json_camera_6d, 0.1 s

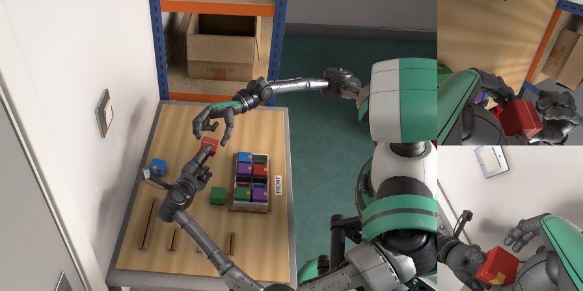R -21 -22 1168, -24 91 -33, -95 -30 -12, 54, tips 15 11 125, 24 81 126, 6 80 125, -10 40 66, -21 39 59. L -36 17 1155, 55 -75 35, 20 -29 -94, 39, tips 15 -18 124, 24 -72 126, 7 -73 125, -10 -42 56, -22 -42 51. Base. Camera 1016, 1 -72 -70
{"right": {"position": [-0.021, -0.022, 1.168], "rotation": [0.208, -0.278, -0.938, -0.947, -0.297, -0.122], "gripper": 0.054, "thumb": [0.015, 0.011, 0.125], "index": [0.024, 0.081, 0.126], "middle": [0.006, 0.080, 0.125], "ring": [-0.010, 0.040, 0.066], "little": [-0.021, 0.039, 0.059]}, "left": {"position": [-0.036, 0.017, 1.155], "rotation": [-0.808, -0.590, 0.006, 0.202, -0.287, -0.936], "gripper": 0.039, "thumb": [0.015, -0.018, 0.124], "index": [0.024, -0.072, 0.126], "middle": [0.007, -0.073, 0.125], "ring": [-0.010, -0.042, 0.056], "little": [-0.022, -0.042, 0.051]}, "base": [0.000, 0.000, 0.000]}

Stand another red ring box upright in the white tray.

{"right": {"position": [-0.023, -0.016, 1.166], "rotation": [0.207, -0.278, -0.938, -0.947, -0.298, -0.120], "gripper": 0.047, "thumb": [0.015, 0.014, 0.125], "index": [0.024, 0.076, 0.126], "middle": [0.006, 0.075, 0.125], "ring": [-0.010, 0.041, 0.065], "little": [-0.022, 0.039, 0.059]}, "left": {"position": [-0.035, 0.017, 1.155], "rotation": [-0.807, -0.590, 0.006, 0.203, -0.288, -0.936], "gripper": 0.025, "thumb": [0.016, -0.030, 0.123], "index": [0.023, -0.066, 0.125], "middle": [0.006, -0.067, 0.124], "ring": [-0.010, -0.042, 0.057], "little": [-0.022, -0.042, 0.051]}, "base": [0.000, 0.000, 0.000]}
